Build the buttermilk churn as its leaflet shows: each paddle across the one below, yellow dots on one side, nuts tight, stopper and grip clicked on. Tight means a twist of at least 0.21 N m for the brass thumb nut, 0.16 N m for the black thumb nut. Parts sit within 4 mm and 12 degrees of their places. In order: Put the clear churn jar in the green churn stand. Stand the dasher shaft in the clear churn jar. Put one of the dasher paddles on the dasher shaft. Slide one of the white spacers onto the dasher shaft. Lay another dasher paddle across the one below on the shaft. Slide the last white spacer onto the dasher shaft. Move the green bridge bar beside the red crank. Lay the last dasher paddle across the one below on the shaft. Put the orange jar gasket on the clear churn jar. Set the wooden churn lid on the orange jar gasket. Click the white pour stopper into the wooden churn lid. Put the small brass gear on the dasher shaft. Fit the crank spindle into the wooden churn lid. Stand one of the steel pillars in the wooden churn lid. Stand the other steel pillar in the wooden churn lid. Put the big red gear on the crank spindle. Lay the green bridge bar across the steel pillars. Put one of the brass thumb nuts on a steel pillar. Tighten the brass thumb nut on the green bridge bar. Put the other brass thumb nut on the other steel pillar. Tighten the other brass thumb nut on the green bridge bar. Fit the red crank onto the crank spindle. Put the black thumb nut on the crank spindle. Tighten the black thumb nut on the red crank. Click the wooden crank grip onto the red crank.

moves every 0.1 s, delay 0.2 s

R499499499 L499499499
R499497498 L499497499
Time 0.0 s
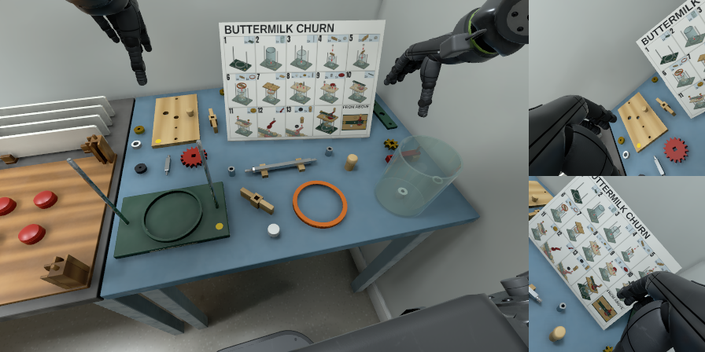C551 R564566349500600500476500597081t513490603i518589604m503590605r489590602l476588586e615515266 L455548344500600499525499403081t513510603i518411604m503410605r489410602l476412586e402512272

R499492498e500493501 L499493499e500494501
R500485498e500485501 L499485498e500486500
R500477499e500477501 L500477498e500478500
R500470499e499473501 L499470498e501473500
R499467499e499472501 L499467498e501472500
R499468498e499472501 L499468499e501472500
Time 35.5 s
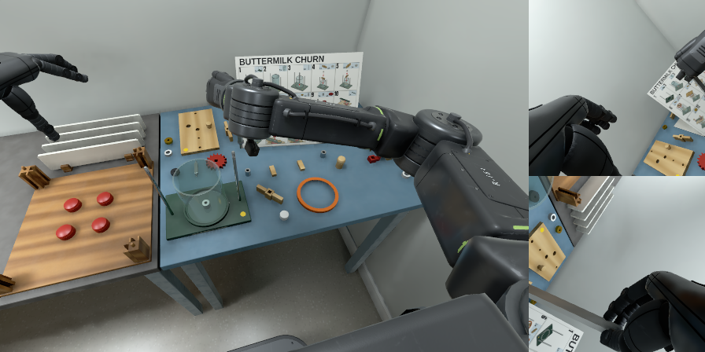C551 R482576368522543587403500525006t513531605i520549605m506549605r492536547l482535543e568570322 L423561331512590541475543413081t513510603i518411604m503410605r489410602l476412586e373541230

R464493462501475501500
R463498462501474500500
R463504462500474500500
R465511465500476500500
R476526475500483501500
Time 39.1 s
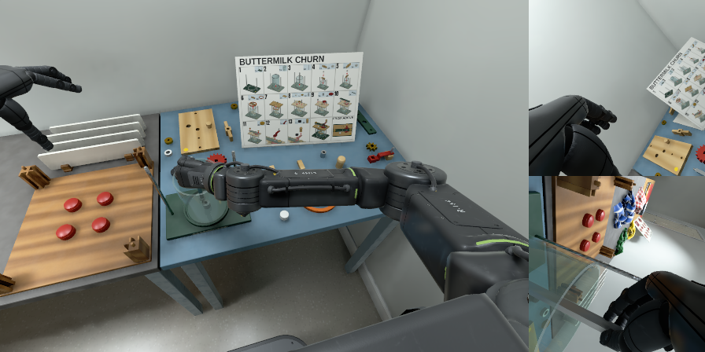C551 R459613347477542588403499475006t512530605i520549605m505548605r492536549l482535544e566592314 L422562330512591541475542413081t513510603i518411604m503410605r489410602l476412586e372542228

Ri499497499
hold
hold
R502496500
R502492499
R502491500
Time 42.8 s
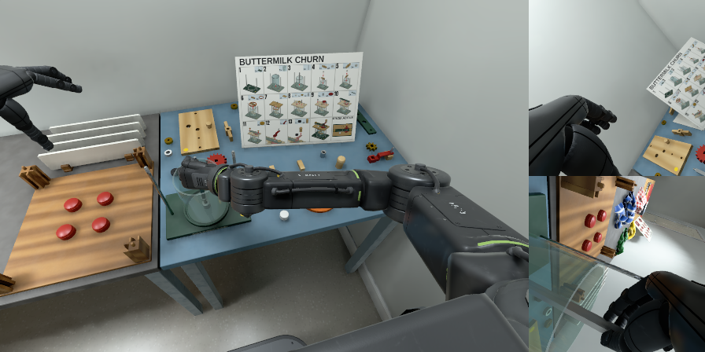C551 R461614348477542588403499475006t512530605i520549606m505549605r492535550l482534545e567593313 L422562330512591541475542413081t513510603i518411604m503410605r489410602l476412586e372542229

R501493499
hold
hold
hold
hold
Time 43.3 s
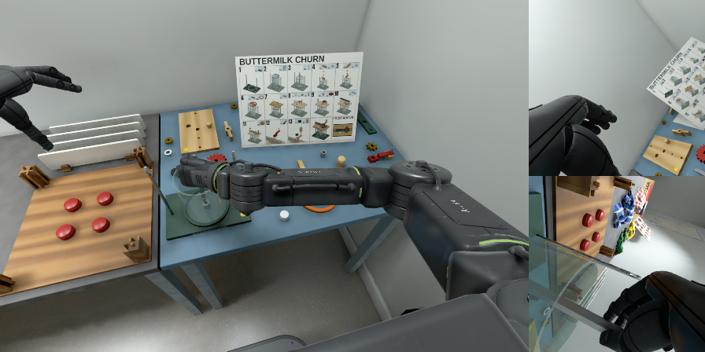C551 R461612347477542588403499475007t513530605i520549606m505549605r492535550l482534545e567591314 L422562330512591541475542413081t513510603i518411604m503410605r489410602l476412586e372542228

R502501500
R502502500
R502504500
R502504499
R502504499
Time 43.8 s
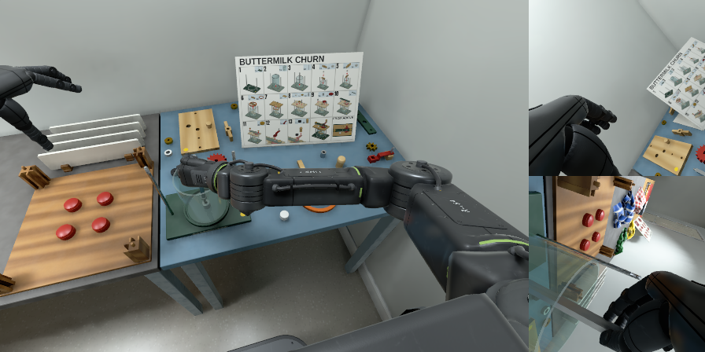C551 R461612348477542588403499475007t513530605i520549606m505549605r492535550l482534545e568592313 L422562330512591541475542413081t513510603i518411604m503410605r489410602l476412586e372542228

R501504499
R501504499
R501504499
hold
hold
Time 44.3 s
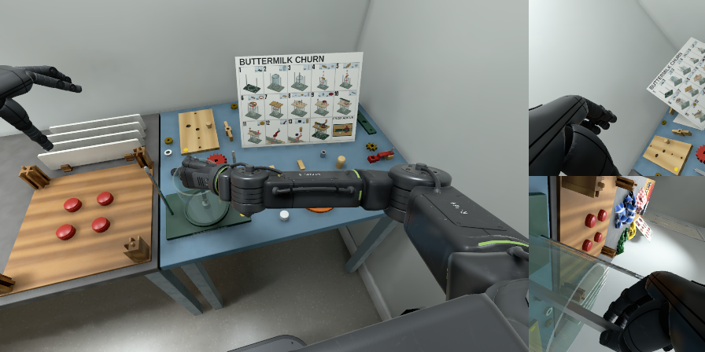C551 R461615348477542588403499475007t513530605i520549606m505549605r492535550l482534545e568593313 L422562330512591541475542413081t513510603i518411604m503410605r489410602l476412586e372542228

hold
R498500498
R495501498t500507498i499495498m500498499
R494503498
R496506499
R498507498
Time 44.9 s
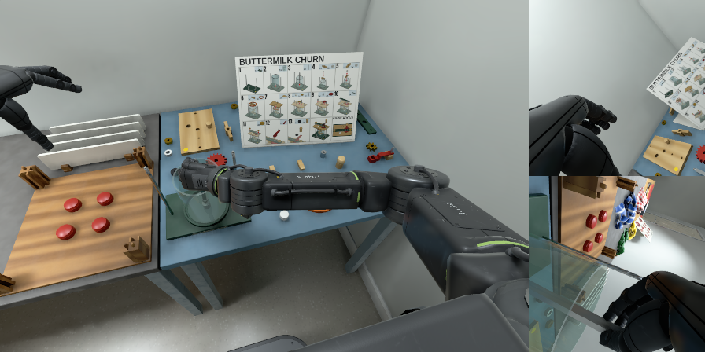C551 R460615347477542588403499475006t513530605i520549606m505549605r492535550l482534545e566594312 L422562330512591541475542413081t513510603i518411604m503410605r489410602l476412586e372542228

R500508498t500505498i499497499
R501506499t500502500i500499500m500499500
Rt500499500i500501500m500501500
Rt500499500i500501500
Rt500498500i500502500m500502500
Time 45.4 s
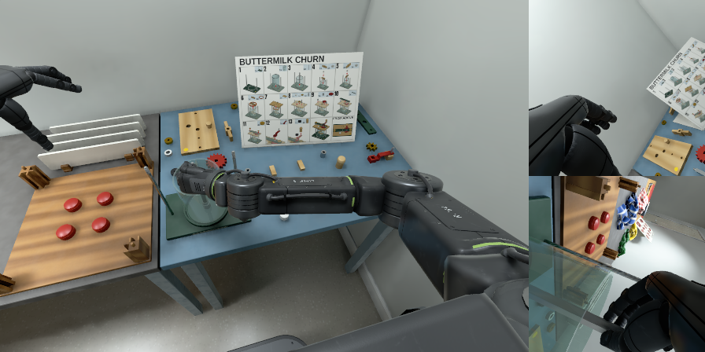C551 R459619347477542588403499475008t512529605i520549606m505549606r492535550l482534545e565595311 L422562330512591541475542413081t513510603i518411604m503410605r489410602l476412586e372542228

Rt500498500i500503500m500503500
Rt500494500i500506500m500506500r500500501l500500501
Rt501492500i500507500m500507500r500499502l500500502
Rt501494500r500498503l500500503
hold
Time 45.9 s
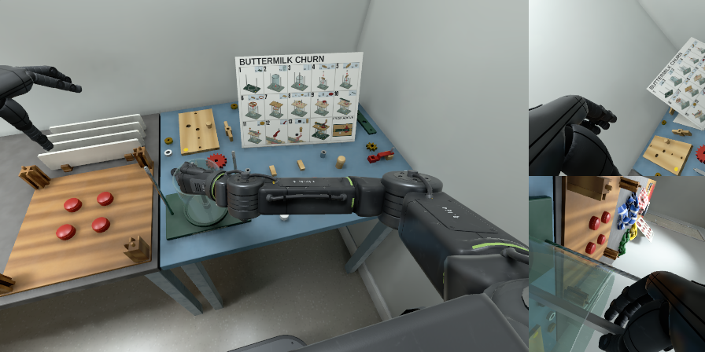C551 R459619347477542588403499475017t512525605i520554606m505554606r492535550l482534545e565595311 L422562330512591541475542413081t513510603i518411604m503410605r489410602l476412586e372542228

Rr500499502
Rr500500502l500500501
Rl500500501
R501489499l500500501
R501470499r500501501
R500457497498499499500r500501501l500499501e498471518
R497454494494498498500
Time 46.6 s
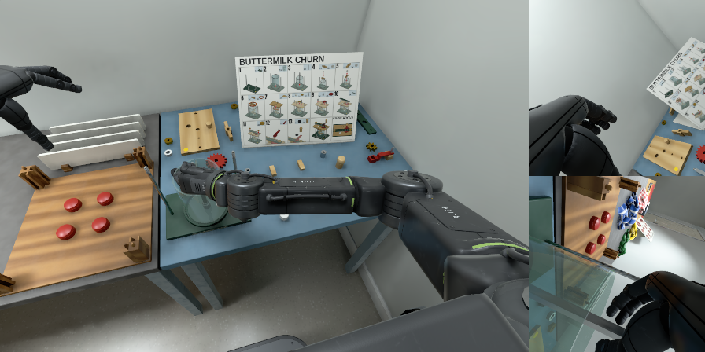C551 R459617347477542588403499475025t513520605i520558606m505558606r492533554l482534549e565594313 L422562330512591541475542413081t513510603i518411604m503410605r489410602l476412586e372542228

R492464489486497495500
R486477483477496492500
R483487479471495490500
R482493477469494490500
R485495480475495492500
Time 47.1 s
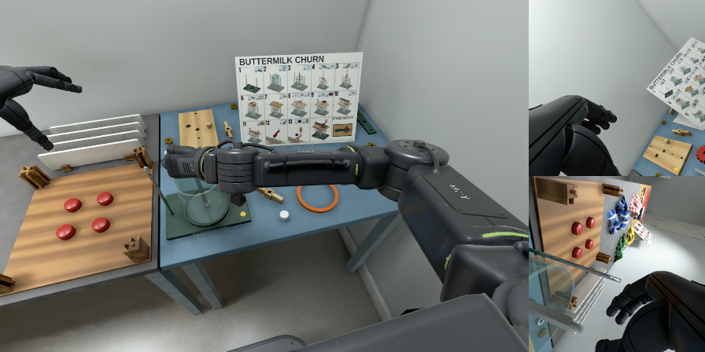C551 R455603344477558578404500472025t513520605i520558606m505558606r492534555l482533550e560579321 L422562330512591541475542413081t513510603i518411604m503410605r489410602l476412586e372542228

R491497487484497495500
hold
R501499498
hold
hold
